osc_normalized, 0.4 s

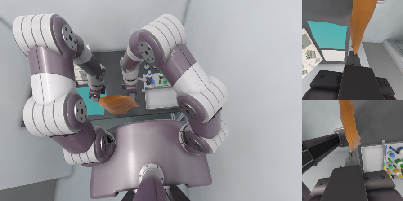R 330 66 293, -16 8 -98, 99 0 -17, 2. L 333 273 284, -15 36 -92, -99 1 16, 2. Base. Head -6 66. Camera 2 -4 948, 40 -4 -91, -10 -100 0

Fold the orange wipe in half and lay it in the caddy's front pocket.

[-0.066, -0.002, -0.027, -0.032, 0.233, 0.002, 0.97, -0.066, 0.010, -0.017, -0.039, 0.247, 0.011, 1.00, 0.000, 0.000, 0.000, 0.000, 0.000]
